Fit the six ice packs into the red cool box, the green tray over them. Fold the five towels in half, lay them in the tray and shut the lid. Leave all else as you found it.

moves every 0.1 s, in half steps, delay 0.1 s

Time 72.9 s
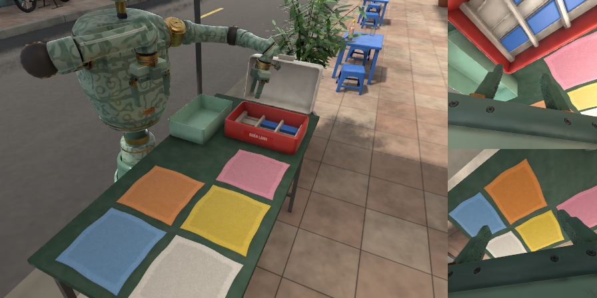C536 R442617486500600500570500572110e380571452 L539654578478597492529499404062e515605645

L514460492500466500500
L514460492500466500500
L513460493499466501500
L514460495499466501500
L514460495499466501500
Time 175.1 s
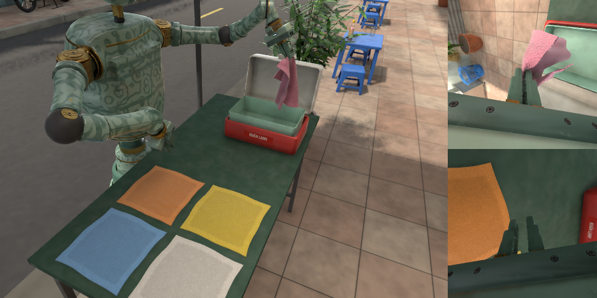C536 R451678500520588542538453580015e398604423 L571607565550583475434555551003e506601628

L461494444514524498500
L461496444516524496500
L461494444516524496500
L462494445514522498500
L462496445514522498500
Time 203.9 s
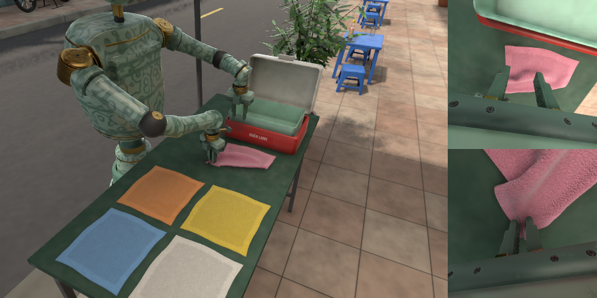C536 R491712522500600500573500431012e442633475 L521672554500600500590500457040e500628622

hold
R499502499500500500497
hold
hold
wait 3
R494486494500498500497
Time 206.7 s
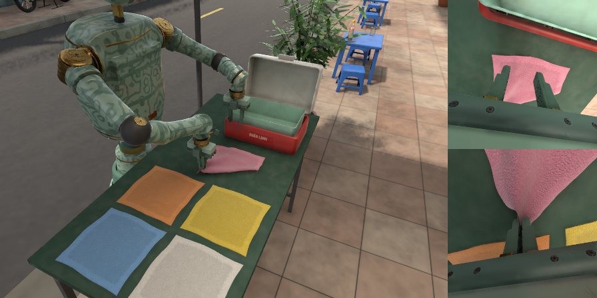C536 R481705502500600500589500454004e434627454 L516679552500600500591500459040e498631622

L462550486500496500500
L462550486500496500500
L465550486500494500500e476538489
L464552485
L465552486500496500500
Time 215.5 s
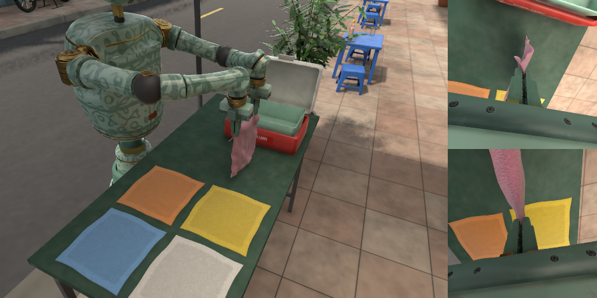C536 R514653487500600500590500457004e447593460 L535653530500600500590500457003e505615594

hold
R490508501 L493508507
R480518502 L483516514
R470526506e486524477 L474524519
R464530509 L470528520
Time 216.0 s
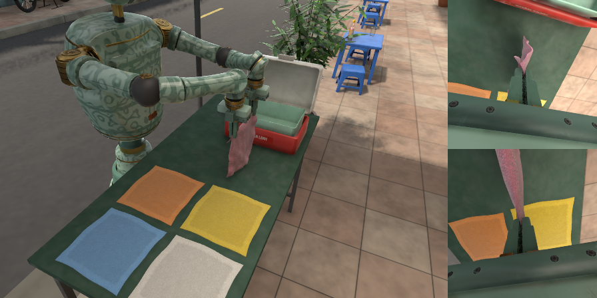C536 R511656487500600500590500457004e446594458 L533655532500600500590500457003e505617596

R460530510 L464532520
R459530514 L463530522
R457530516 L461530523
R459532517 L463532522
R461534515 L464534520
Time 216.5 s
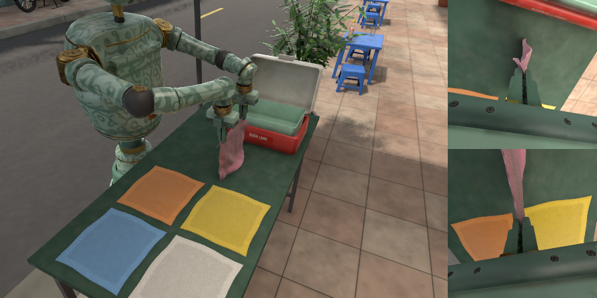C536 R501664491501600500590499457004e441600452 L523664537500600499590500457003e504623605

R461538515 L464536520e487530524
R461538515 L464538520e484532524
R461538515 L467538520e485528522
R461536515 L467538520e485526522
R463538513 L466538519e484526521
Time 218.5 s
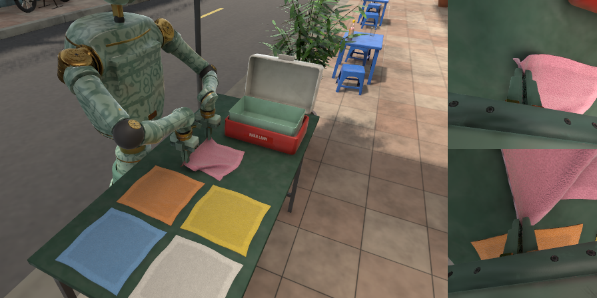C536 R462703510501600500590500457004e430626449 L484703555499600499590500457003e484648628

R463518513 L467518520
R473518509 L478518515
R484522504 L488520511
R493522498 L497522506
R499518496 L503518503
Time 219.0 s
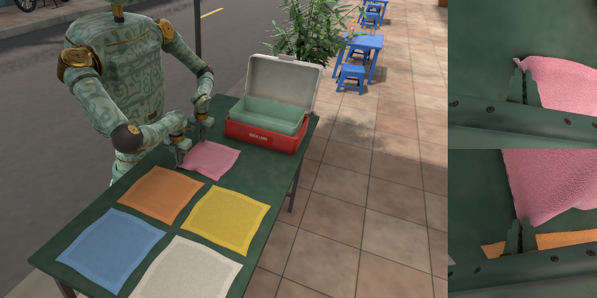C536 R456708513500600500590500457004e427632450 L477708559499600499590500457003e479650631

R499510496 L504510502
hold
L503502503
R499502496
R499502496499500501536 L503502503501500499537
hold
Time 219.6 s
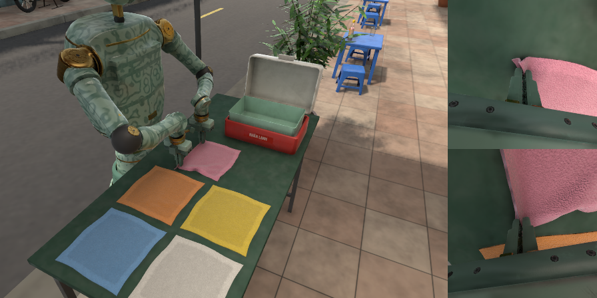C536 R456710513501600501590499457004e427633450 L478710559500600499590500457003e478651631

hold
hold
hold
hold
R503484506 L501482499
R507466510 L503466497
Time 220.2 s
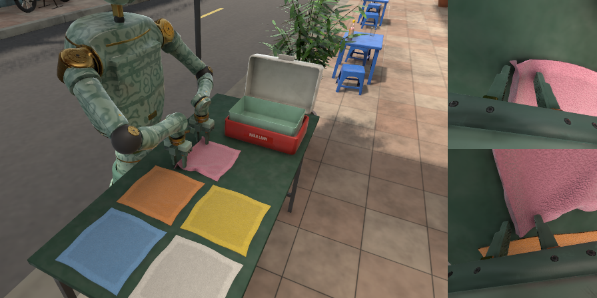C536 R456710512500600500590500457040e427633450 L478710559500600500590500457040e478651631

R512454510 L507454496
R517450509 L511450495
R525450501 L521450491
R534452492 L533454485
R540458487 L537458481
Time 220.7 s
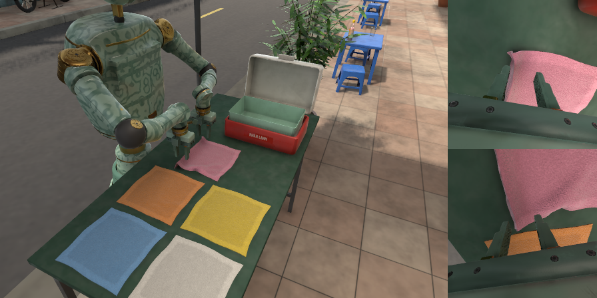C536 R460699514500600500590500457040e431626451 L481699557500600500590500457040e484647630

R541462483 L540462478e523484478
R540464481 L540466481e520486478
R536468483 L536468483
R533472485 L533472485
R529476487 L526476487
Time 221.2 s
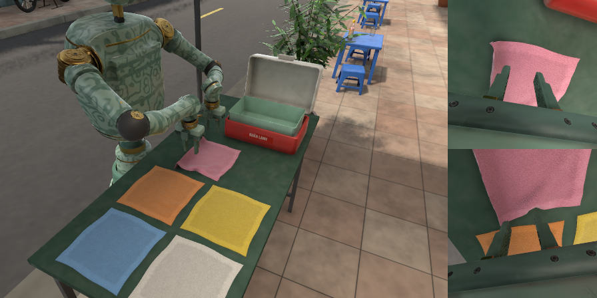C536 R470689510500600500590500457040e434619449 L491689553500600500590500457040e490642625

R524478488 L523480489
R519482491 L519482491
R511490495
L501496499
hold
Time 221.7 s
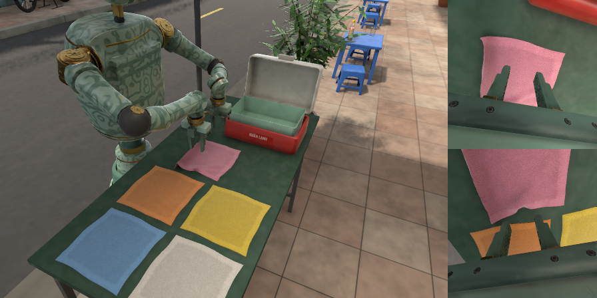C536 R476684507500600500590500457040e436615449 L497684550500600500590500457040e494639622

hold
R497520503 L496520501
R496542507 L493544504
R494562511 L491562505
R495570513 L490570507e464540506
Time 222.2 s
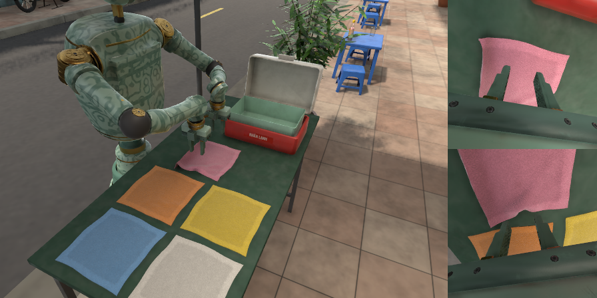C536 R476690508500600500590500457040e436618450 L496690550500600500590500457040e492641622

R494572511 L489570505e463540505
R495566510 L490564504
R497556506 L494556503
R500546503 L497546503
R499536501 L500534500
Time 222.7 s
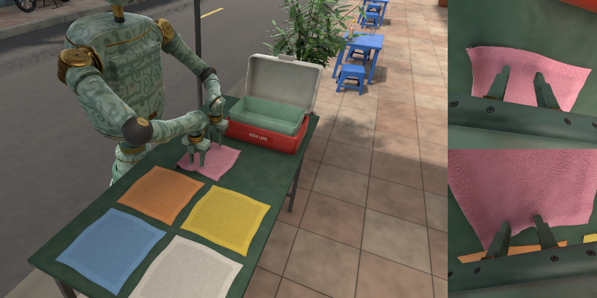C536 R475708510500600500590500457040e434628456 L494708551500600500590500457040e484650623

R500526500 L500526500
R500514500 L500514500
hold
hold
R500504500500502500497 L499506501500500500497
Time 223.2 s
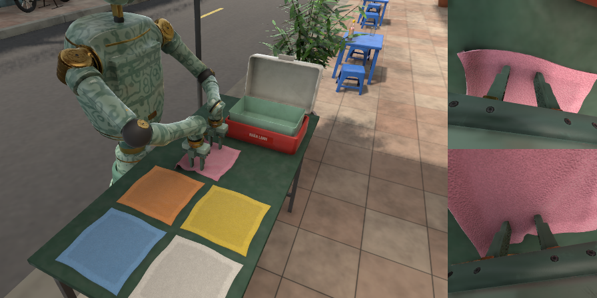C536 R475712510500600500591500457040e434631457 L494712551500600500590500457040e482651622

hold
R500504500500500500497 L499506501500500500497
hold
R500504500501500501497 L500506500500500500497
hold
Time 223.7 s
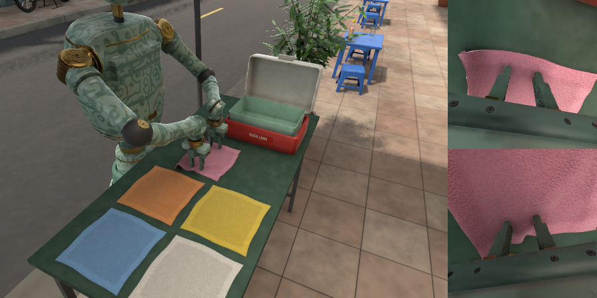C536 R475712510500600500590500457034e434631457 L494712551500600500590500457036e482652623

R500504500500500500497 L500504500500500500497
hold
R499504499500500500497 L500506500500500500497
hold
R499504499500500500497 L501504501500500500497
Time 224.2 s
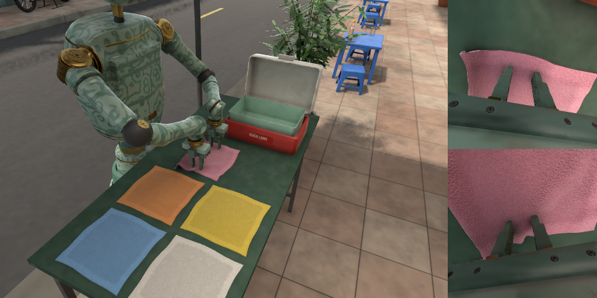C536 R475712510500600500590500457030e434631457 L494712551500600500590500457032e482652622

hold
R500504500500500500497 L501506501500498500497
hold
R499504499501500501497 L500504500500500500497
hold
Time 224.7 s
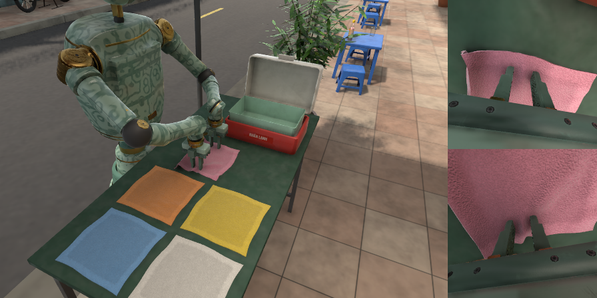C536 R475712510500600500590500457024e434631457 L494712551500600500590500457028e482651622

R500504500500500500497 L500506500500500500497
hold
R499504499500500500497 L500504500500500500497
hold
R499504499500500500497 L500506500500500500497
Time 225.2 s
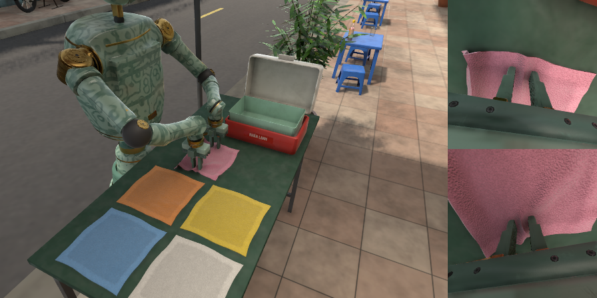C536 R475712510500600500590500457021e434631457 L494712551500600500590500457024e482651622

hold
R500504500500500500497 L501504501500500500497
hold
R500504500500500500497 L501506501500500500497
hold
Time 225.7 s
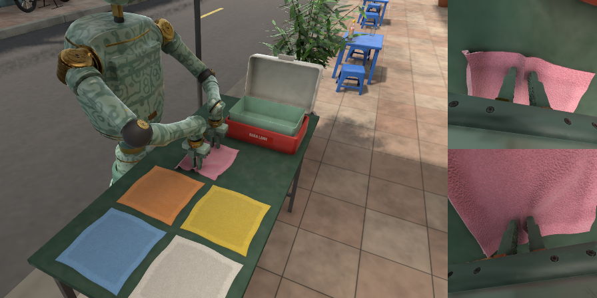C536 R475712510501600500590499457015e434631457 L494712551500600500590500457019e482651622

R500504497501502501497 L499504501501498499497
hold
R499504499499500501497 L500506500500500500497
hold
R499504499500500500497 L501504501500500500497
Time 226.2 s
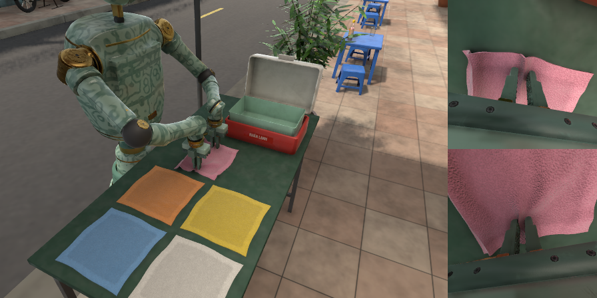C536 R475712510500600500590500457010e434631457 L494712551500600500590500457016e482652622

hold
R500504500500500500497 L501506501500500500497
hold
L501504501500500500497
hold
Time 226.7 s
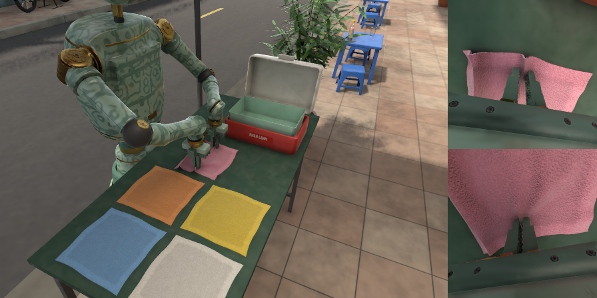C536 R475712510500600500590500457004e434631457 L494712551500600500590500457010e482651622

L500506500500500500497
R499504499500500500507
L499504501500500500497
hold
hold
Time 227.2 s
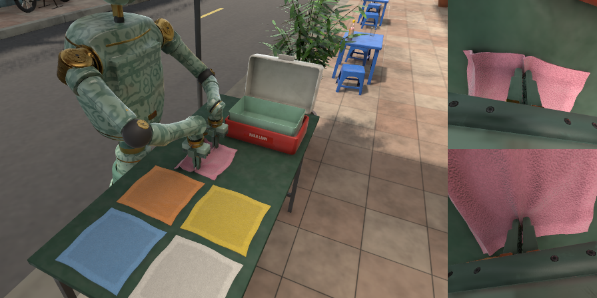C536 R475712510500600500590500457005e434631457 L494712551500600500590500457003e482651623

hold
R499490499500500500492 L499492501
R499476499 L499478501
R500460497e500484489 L500462500
R499450499 L500448500
R497440500 L499438499
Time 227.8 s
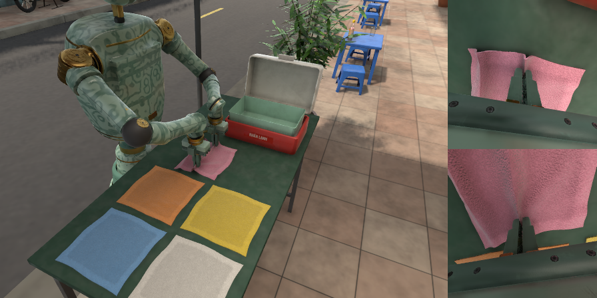C536 R475708510500600500590500457004e434629456 L494707551500600500590500457003e483650623

R497434500 L499434499
R499430499 L499432499
R499430499 L499432499
R497432500 L499432499e527468494
R497432500 L499432499e529466492
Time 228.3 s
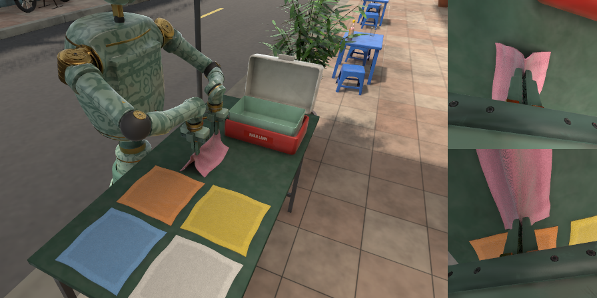C536 R475690510501600500590499457004e435619451 L494690551500600500590500457003e490642623

R499434499 L499436499e530462494
R499438499 L499440499e530460494
R499446499 L500446500e524462494
R497454500499500501500 L499452501
R499460501 L497460500
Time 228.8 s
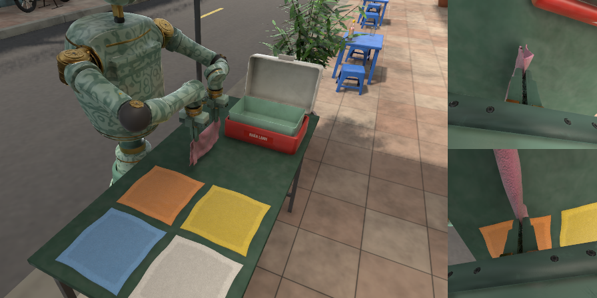C536 R475673510501600500590500457004e437610449 L494673551500600500590500457003e498632622

R500468500 L499470499
R500482500 L500482500
hold
hold
hold
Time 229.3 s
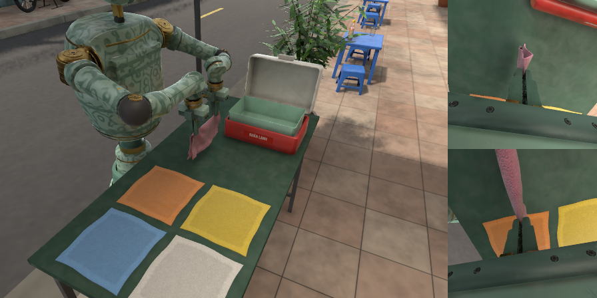C536 R475667510500600500590500457004e438605448 L494667551500600500590500457003e501627621

hold
hold
hold
hold
hold
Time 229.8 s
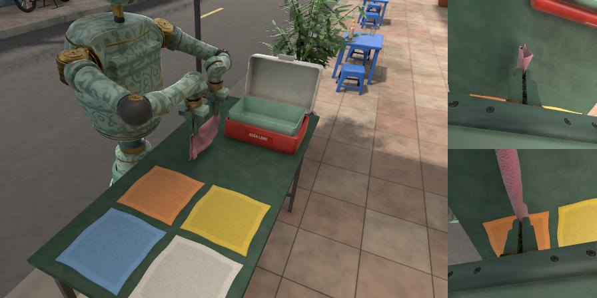C536 R475667510500600500590500457004e438605448 L494667551500600500590500457003e501627621

hold
hold
hold
hold
hold
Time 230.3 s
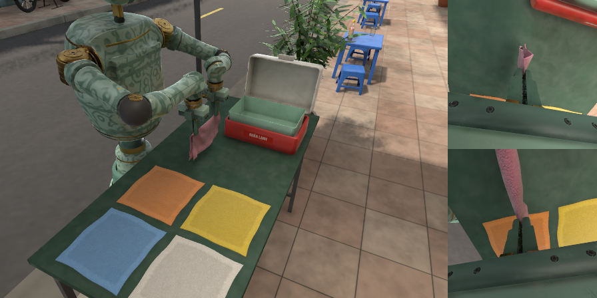C536 R475667510500600500590500457004e438605448 L494667551500600500590500457003e501627621

hold
hold
R507492485500494500500 L499494487500492500500
R516486468500486500500 L498486474500486500500
R524482453500480500500 L497480462500482500500
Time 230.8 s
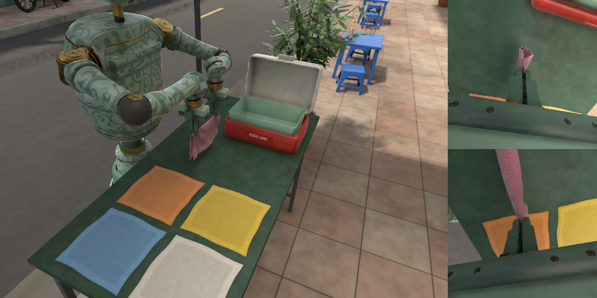C536 R475666509500600500591500458004e437605448 L494666550500600500591500459003e501627620

R528478443500478500500 L497478453500478500500
R533476439500474500500 L496476449499474499500
R536474436500472500500 L494474445499472499500e510478444
R539472433499472499500 L493474443500470500500e507478441
R539472433500472497500 L493474440500470500500e506474439
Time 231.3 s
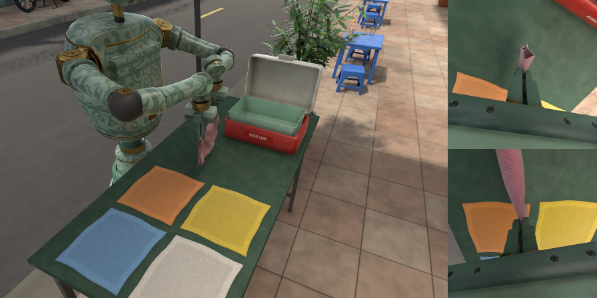C536 R483661494499600500598501479004e433598442 L493661537500600500598500479003e505620607

R539474436499470499500 L493474440499472499500e503472439
R538474439499470499500 L492472439497472500500
R537474440500472500500 L492472439499472501500
R537472440500472500500 L493474438500472500500
R538472442499470499500 L493474435499472499500
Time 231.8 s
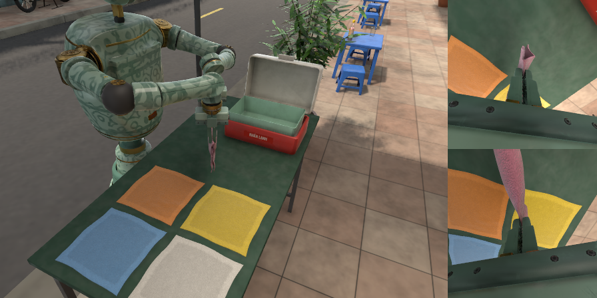C536 R493654476500600500600500505004e431591441 L491654521500600500600500505003e505612591

R538474444499470499500 L493472435499472499500
R537474446499472499500 L493472435497472500500e482476440
R535474447499472499500 L495474436497472500500e478480439
R534476451499474499500 L495478439499474499500
R530478456499476499500 L494478445499478499500
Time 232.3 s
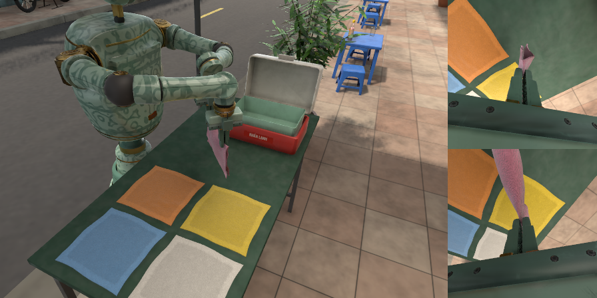C536 R503647461500600500595500531004e434586443 L490647503500600500595500531003e501605574

R524482464499480499500 L496480452500480500500
R522482471499482499500 L497484459499482501500
R519486476499486499500 L497488467497486500500
R513490482500490500500 L499490476499490499500
R505494490500494500500 L499492487
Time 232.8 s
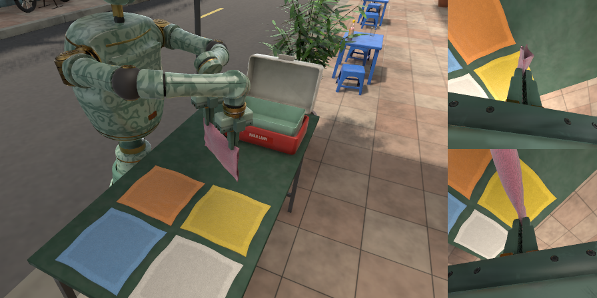C536 R510642451500600500588500547004e438584448 L489643491500600500588500547003e495599562

R500496497 L499496496
hold
hold
L499500501500498500500
hold
hold
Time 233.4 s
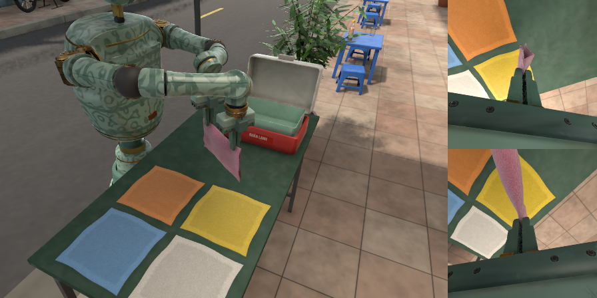C536 R511642450500600500587500549004e439583449 L489642489500600500587500549003e494598561

hold
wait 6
B500500501
B501502503
B501503506
B502504509
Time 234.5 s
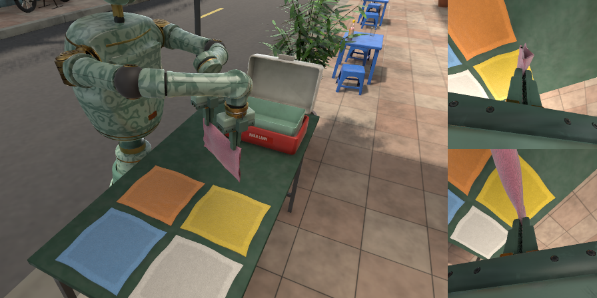C536 R511642450500600500587500549004e439583449 L489642490500600500587500550003e494598561

B502505512
B503506514
B503507515
B504508516
B504508516
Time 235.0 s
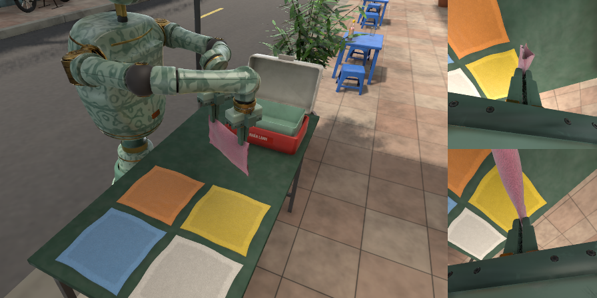C536 R518642458500600500585500553004e446583454 L494642496500600500584500554003e496598568

B503508517
B503507516
B503507515
B503506513
B502505511
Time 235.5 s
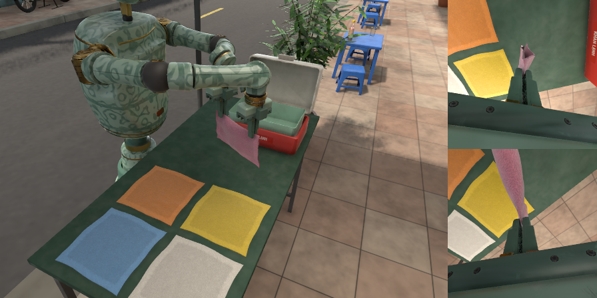C536 R528642469500600500581500558004e456583460 L501642505500600500581500559003e499598577

B502504509
B501503506
hold
hold
hold
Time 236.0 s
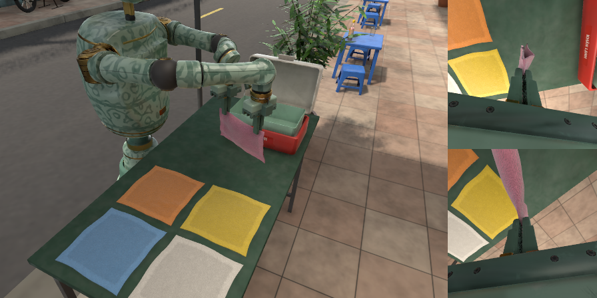C536 R532642474500600500580500560004e460583463 L505642510500600500579500561003e500598581

hold
hold
hold
hold
hold
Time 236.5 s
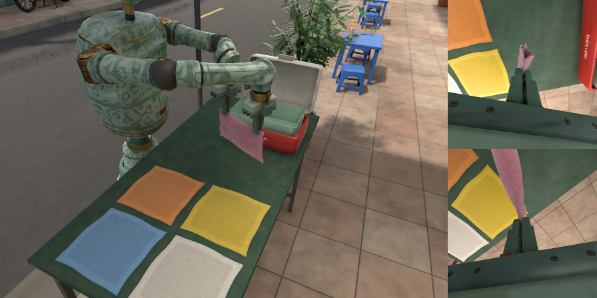C536 R532642474500600500580500560004e460583463 L504642510500600500579500561003e500598581

hold
hold
hold
hold
hold
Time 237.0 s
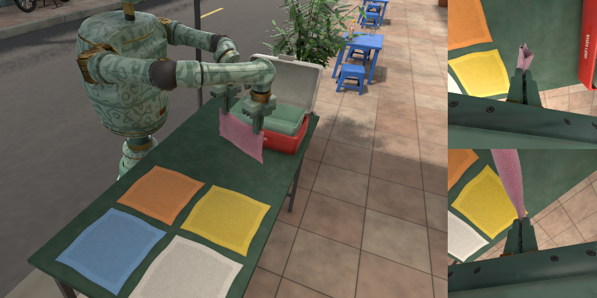C536 R532642474500600500580500560004e460583463 L504642510500600500579500561003e500598581

hold
hold
hold
hold
hold
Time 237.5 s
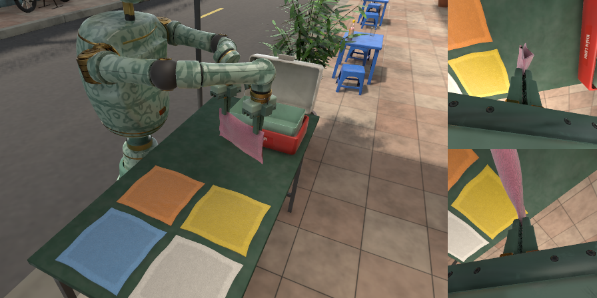C536 R532642474500600500580500560004e460583463 L504642510500600500579500561003e500598581

hold
hold
hold
hold
hold
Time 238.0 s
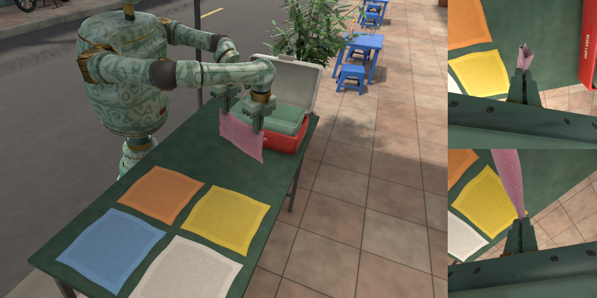C536 R532642474500600500580500560004e460583463 L504642510500600500579500561003e500598581

L499498501
R499496501e500502497 L499496501e503500500
Re499504496 Le504504499
Re500508494 Le507506499
Re502510493 Le509506497
